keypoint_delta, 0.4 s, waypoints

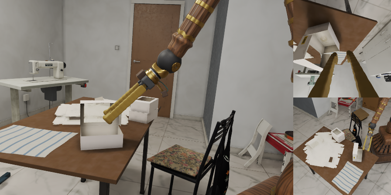R -131 250 809, -69 72 -7, 16 6 -98, 38. Camera 415, 1 20 98, 100 -7 0

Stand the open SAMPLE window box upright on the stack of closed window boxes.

R531568572488492460505484464
